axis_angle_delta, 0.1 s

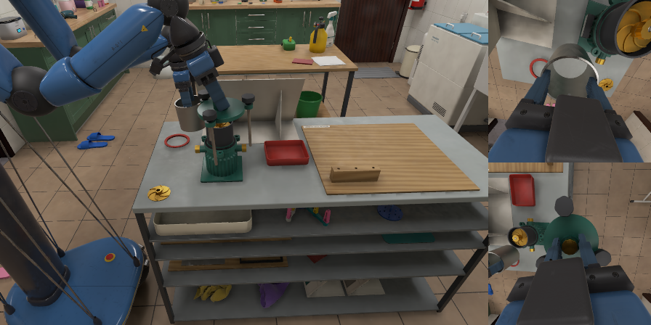R 671 -72 386, 38 10 -92, 24 -97 0, 36. L 530 254 230, 9 0 -100, 7 -100 1, 72. Base. Camera 729 -718 682, -1 80 -59, 100 0 -1

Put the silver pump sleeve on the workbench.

right position: -0.1 0.0 0.2; rotation: 0.26 -0.96 -0.01 0.1; gripper: 0.0
left position: -0.7 0.4 -3.8; rotation: 0.06 0.87 0.48 2.1; gripper: 7.4
base: 0.0 0.0 0.0
